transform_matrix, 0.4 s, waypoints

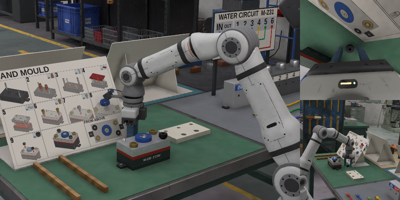R 583 161 19, 0 0 -100, 60 -80 0, 48. Base. Camera -574 1113 624, 71 -63 -30, -66 -75 1
matrix: 0.799 0.601 0.001 0.583 0.601 -0.799 0.002 0.161 0.002 -0.001 -1.000 0.019; gripper: 0.048
base: 0.000 0.000 0.000

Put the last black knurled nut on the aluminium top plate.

matrix: 0.799 0.601 0.001 0.584 0.601 -0.799 0.002 0.162 0.002 -0.001 -1.000 0.017; gripper: 0.008
